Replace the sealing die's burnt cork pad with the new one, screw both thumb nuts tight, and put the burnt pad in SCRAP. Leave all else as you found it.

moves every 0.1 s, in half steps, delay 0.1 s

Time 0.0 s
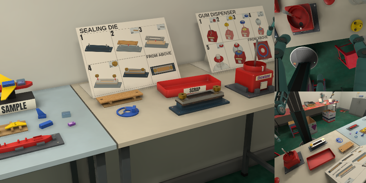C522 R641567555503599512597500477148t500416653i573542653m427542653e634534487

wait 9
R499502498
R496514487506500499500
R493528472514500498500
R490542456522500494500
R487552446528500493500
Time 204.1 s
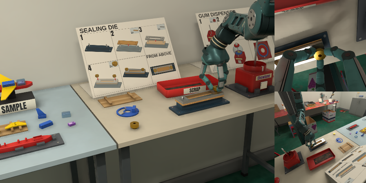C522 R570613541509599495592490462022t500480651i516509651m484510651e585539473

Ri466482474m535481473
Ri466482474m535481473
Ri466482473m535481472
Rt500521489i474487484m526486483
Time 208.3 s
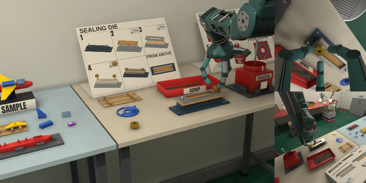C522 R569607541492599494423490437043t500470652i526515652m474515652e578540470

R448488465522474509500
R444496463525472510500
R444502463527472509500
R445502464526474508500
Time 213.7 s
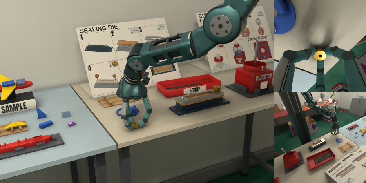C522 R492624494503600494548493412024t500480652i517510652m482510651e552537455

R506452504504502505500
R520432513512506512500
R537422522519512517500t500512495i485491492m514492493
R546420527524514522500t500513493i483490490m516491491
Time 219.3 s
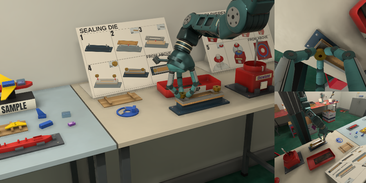C522 R535612525507600503589492545023t500480651i517510652m482510651e571537474

R500498500503610501500i482487489
R500498500503610501500i482487489
R500498500503606501500i482487489
R500498500503588501500i482487489
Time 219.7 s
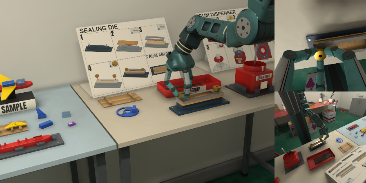C522 R535612526507600497594492467023t500480651i517510652m483510651e575542463

R500498500503564501500i482487489
R500498500503536501500i482487489
Ri482487489
Ri482487489
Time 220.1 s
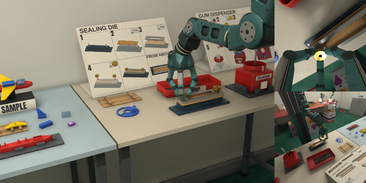C522 R535612526505600495574493433023t500480651i517510652m483510651e575543459

Ri482487489
Rt500511495i486490492m514492493
R500498500500496500500t500504499i495496498m505497498
R500498500500490500500t500499500i501500500m499500500
R500498500500482500500t500499500
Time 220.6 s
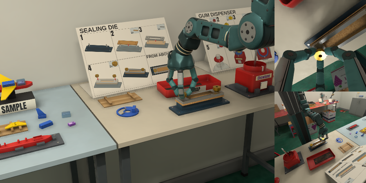C522 R535612526505600495575493435025t500480652i518510652m482510652e575543458

R500500500500468500500t500498500i501501500m499501500
R500500500499436498500t500498499i501501499m498501499
R500500500499406498500t500496499i503502499m496502499
R500500500500392500500i503502499
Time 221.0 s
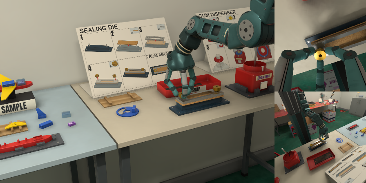C522 R535611525507600498593492465030t500477651i520511652m480512651e575543461

R500500500499390503500t500498500i504502500m497502500
R500500500498390501500t500498501i503502501m498501501
R500500500500390500500
R500500500500390500500t500498501m499501501
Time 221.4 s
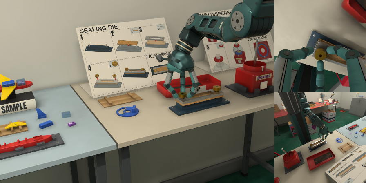C522 R535612525507600504589492544037t500473651i524514652m476514651e573539470

R500500500500392500500
R500498500497390499500
R500498500499390498500
R501498502500390500500
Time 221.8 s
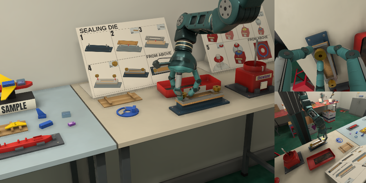C522 R535612525502600507529493595039t500472652i524514652m476514652e567532480

R500500500499390498500
R500500500499392498500
R500500500500390500500
R500500500500390500500
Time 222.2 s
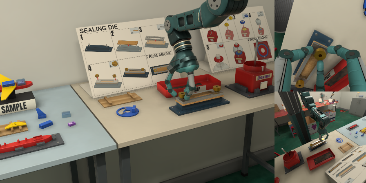C522 R536612526496600506451493587039t500472652i524514652m476514652e560526485

R498498501500390500500
R499500498502392499500
R499500498502390499500
R500500500502390499500
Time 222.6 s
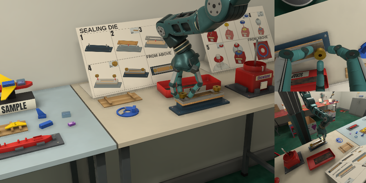C522 R536612525492600501403492524039t500472652i524514652m476514652e558530479

R498500501502390499500
R500502500500390500500
R500500500500392500500
R500500500500392500500
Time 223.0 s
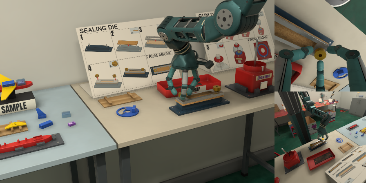C522 R535612526494600495416492446039t500472652i524514652m476514652e562537469

R499500498502390499500
R501500497501390502500
R502500499501394502500
R501500502501412502500
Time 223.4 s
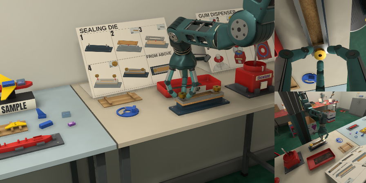C522 R535611525499600492481492402039t500472652i524514652m476514652e569542460

R501500502503436501500
R500502500501466502500
hold
R500500500
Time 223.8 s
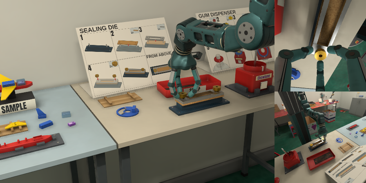C522 R535612526501600493520493402039t500472652i524514652m476514652e573543457

R500500500500500500500
hold
Rt500502500i498499500m502499500
R499500498t500504500i496498500m504498500
R499500498500502500500
Rt500504500i496498500m504498500
